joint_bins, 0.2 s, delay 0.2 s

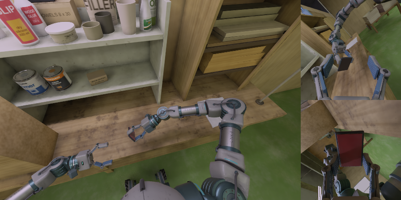R joints 102 45 -113 118 -23 28 -139, 376 16 133, -20 88 -43, -46 -47 -76, 54. L joints 44 85 -64 135 -3 41 -158, 298 138 180, 0 -100 1, -71 -1 -70, 80. Torso joints 302. Base. Head -14 51. Camera 107 -17 777, 60 -16 -78, -25 -97 0

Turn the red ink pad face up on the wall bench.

143 117 116 124 116 136 131 119 128 128 128 128 128 128 128 212 128 128 128 128 128 128
